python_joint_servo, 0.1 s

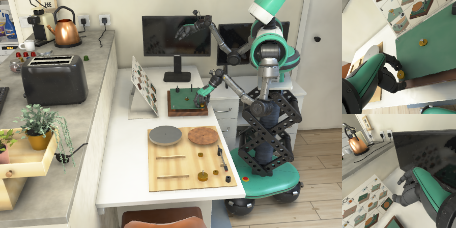R joints 41 16 -8 116 7 -91 79, 604 -199 382, 59 50 -64, 65 -76 1, 20, tips 14 23 124, 15 71 126, 7 44 74, -10 40 66, -22 39 59. L joints 3 18 -33 127 -20 -96 59, 392 136 70, 1 1 -100, -89 -46 -1, 42, tips 15 -18 124, 23 -75 126, 7 -75 125, -10 -40 66, -22 -39 59. Torso joints 265. Base. Camera 184 1952 1034, 19 -85 -49, -98 -21 -2
right.servo_j([0.724, 0.272, -0.140, 2.033, 0.126, -1.587, 1.384])
right.gripper.move(0.020)
right.move_thumb(0.014, 0.023, 0.124)
right.move_index(0.015, 0.071, 0.126)
right.move_middle(0.007, 0.044, 0.074)
right.move_ring(-0.010, 0.040, 0.066)
right.move_little(-0.022, 0.039, 0.059)
left.servo_j([0.046, 0.316, -0.572, 2.211, -0.357, -1.679, 1.027])
left.gripper.move(0.042)
left.move_thumb(0.015, -0.018, 0.124)
left.move_index(0.023, -0.075, 0.126)
left.move_middle(0.007, -0.075, 0.125)
left.move_ring(-0.010, -0.040, 0.066)
left.move_little(-0.022, -0.039, 0.059)
torso.move(0.265)
base.move(0.000, 0.000, 0.000)

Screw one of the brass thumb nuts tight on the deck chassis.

right.move_thumb(0.015, 0.023, 0.124)
right.move_index(0.015, 0.070, 0.126)
right.move_ring(-0.010, 0.040, 0.065)
right.move_little(-0.021, 0.039, 0.059)
left.servo_j([0.049, 0.313, -0.572, 2.202, -0.357, -1.674, 1.028])
left.gripper.move(0.026)
left.move_thumb(0.015, -0.029, 0.124)
left.move_index(0.023, -0.064, 0.126)
left.move_middle(0.007, -0.066, 0.125)
left.move_ring(-0.010, -0.040, 0.065)
left.move_little(-0.021, -0.039, 0.059)
